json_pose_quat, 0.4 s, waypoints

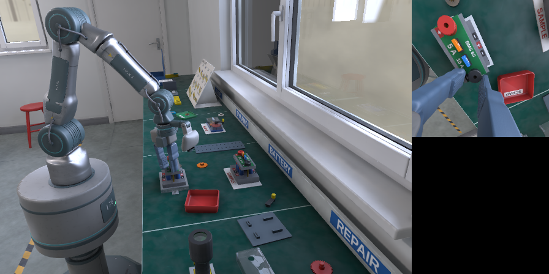R 452 -56 98, 8 -4 -100, 87 -49 9, 31. Base. Camera 647 -1026 629, -7 92 -39, 100 5 -5
{"arm": {"position": [0.452, -0.056, 0.098], "rotation": [0.040, 0.863, 0.503, 0.025], "gripper": 0.031}, "base": [0.000, 0.000, 0.000]}

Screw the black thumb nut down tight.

{"arm": {"position": [0.462, -0.044, 0.097], "rotation": [0.030, 0.535, 0.844, 0.038]}}
